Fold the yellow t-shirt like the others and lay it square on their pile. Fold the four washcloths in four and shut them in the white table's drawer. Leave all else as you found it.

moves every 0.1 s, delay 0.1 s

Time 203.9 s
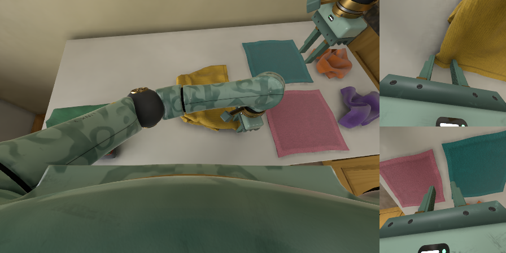C568 R596585343500600500489500599034e627521279 L547627301500600500485500599036e476575290 E500569

hold
hold
hold
L499500500500500500490
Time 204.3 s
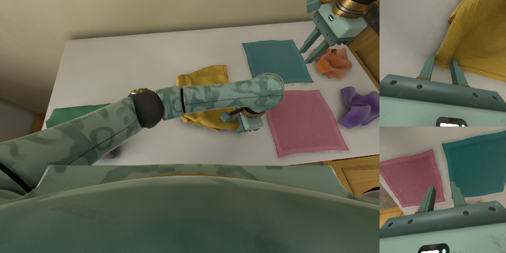C568 R596585343500600500489500599034e627521279 L547627301500600500485500599036e477575290 E500569

L499501500500500500490
L500501500500500500490
L500502499500500500490
L500502499500500500491
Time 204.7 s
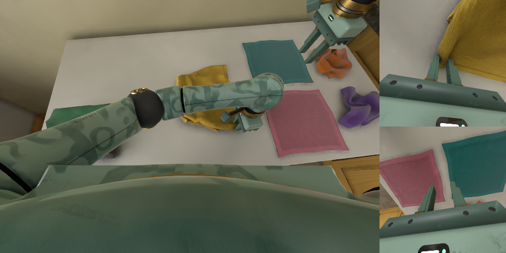C568 R596585343500600500489500599034e627521279 L547627301500600500485500599016e476575290 E500569

L500501499500500500492
L500502499500500500495
hold
hold
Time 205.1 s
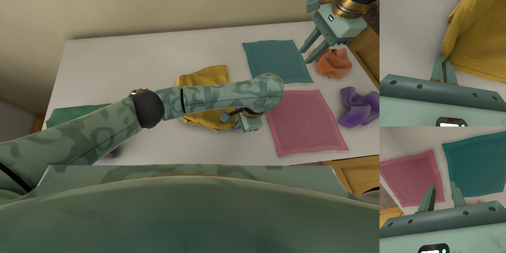C568 R596585343500600500489500599034e627521279 L547627301500600500485500599005e476575290 E500569

hold
hold
L499502499500500500490
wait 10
L498493500499496501500
L495483500499493501500
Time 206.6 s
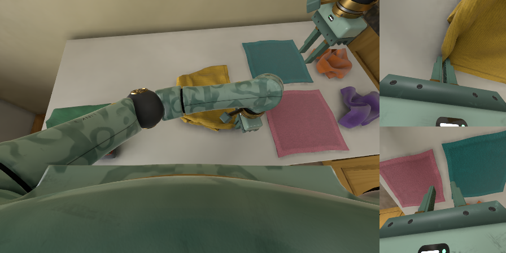C568 R596585343500600500489500599034e627521279 L547626301500600500483500599005e476575291 E500569

L493472500500490500500
L490465501500487500500
L488463501500485501500
L487465501500483501500
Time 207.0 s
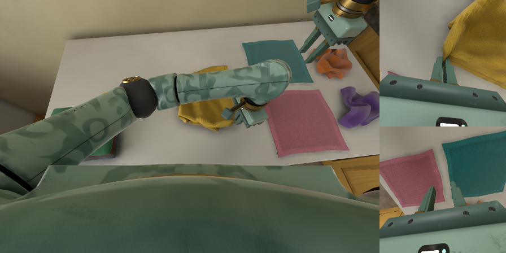C568 R596585343500600500489500599034e627521279 L543613301500600500466500594005e473568297 E500569

L486468501499482501500
L486471501499482501500
L485473501500481501500
L484475500500481500500
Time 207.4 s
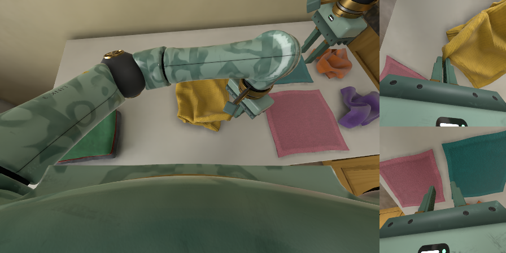C568 R596585343500600500489500599034e627521279 L537600301499600500442500581005e467558304 E500569

L483476501500482500500
L483478501499482501500
L483479501499481501500
L482480500500482500500
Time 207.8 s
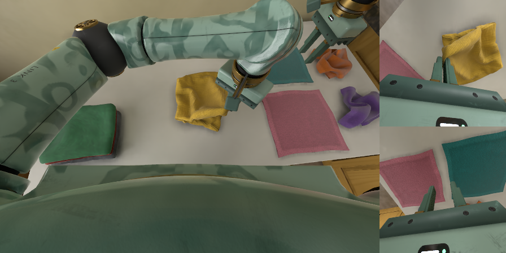C568 R596585343500600500489500599034e627521279 L530591302500600499422500562005e460547309 E500569

L481482501500482500500
L481483501499482501500
L481483501500482501500e482481504
L480483501500482501500
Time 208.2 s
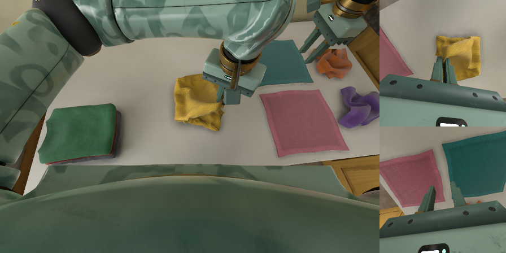C568 R596585343500600500489500599034e627521279 L522583302500600500408500539005e452538311 E500569

L478483501500481500500
L477484501500481500500
L477485501500482501500
L477485500499482501500
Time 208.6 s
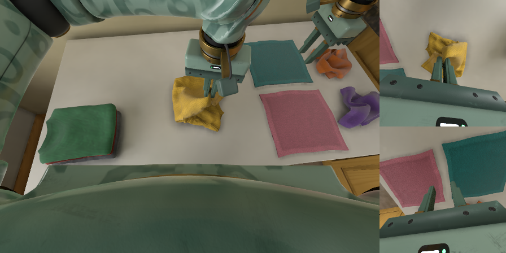C568 R596585343500600500489500599034e627521279 L512576303500600500401500512005e442530312 E500569

L477487500499482500500
L476489500500482500500
L476491500500482501500
L476493500500481501500
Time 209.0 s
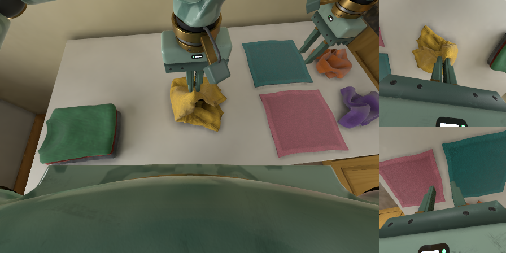C568 R596585343500600500489500599034e627521279 L502571303500600500401500485005e432522311 E500569

L476497499500482501500
L476499499500482501500
L476501499500482500500e477496493
L476502498500481500500e475500493
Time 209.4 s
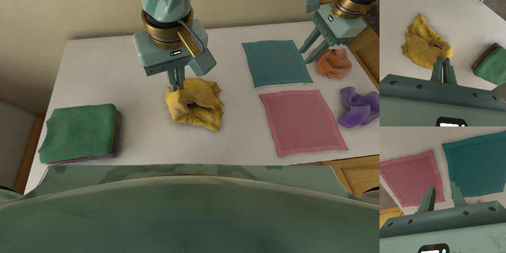C568 R596585343500600500489500599034e627521279 L492571303500600500409500459005e421518308 E500569

L475503498500481501500e476499492
L475504498500482501500e476496490
L476505498500482500500
L476506498500482500500
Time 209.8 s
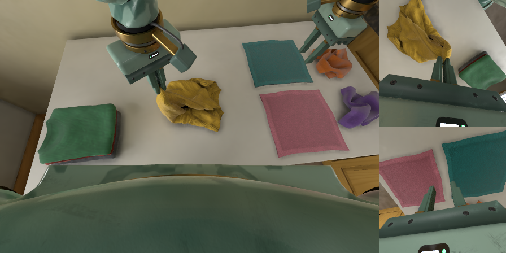C568 R596585343500600500489500599034e627521279 L482573302500600500424500435005e410518304 E500569

L475507498500481500500
L475508498500481501500
L476508497500482501500
L476509497500482501500
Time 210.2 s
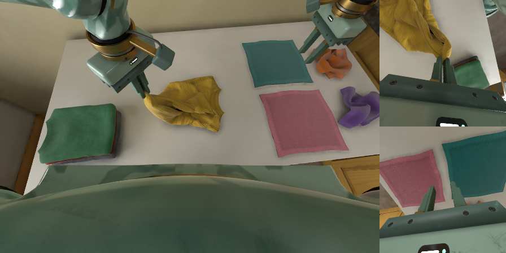C568 R596585343500600500489500599034e627521279 L471576301500600500444500417005e400518298 E500569

L477509498500482500500
L477510498500481500500
L477513497500481500500
L478516497500482501500
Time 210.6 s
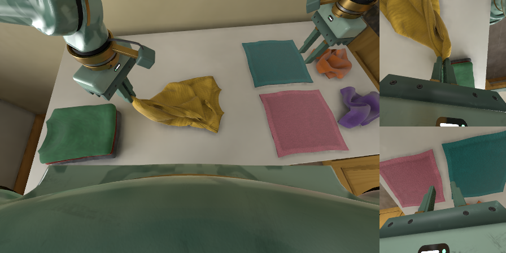C568 R596585343500600500489500599034e627521279 L462581300500600500469500405005e391521291 E500569

L478520497500482501500
L478523497500482500500
L478525497500481500500
L479525497500482500500
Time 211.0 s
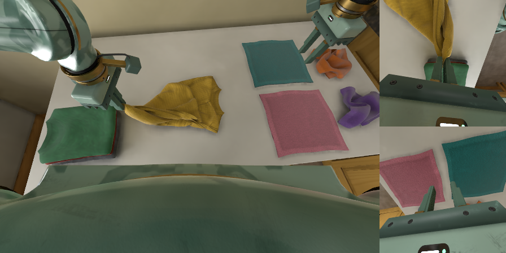C568 R596585343500600500489500599034e627521279 L452591299500600499496499400005e383527284 E500569

L484520498501486501500
L489514498501490501500
L495507499500495500500
L498502499
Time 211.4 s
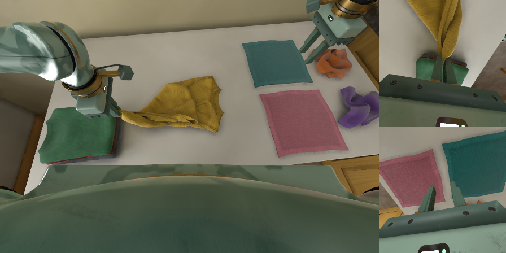C568 R596585343500600500489500599034e627521279 L447598298499600499512499401005e380531280 E500569

hold
hold
hold
hold
R491500498 L500500500
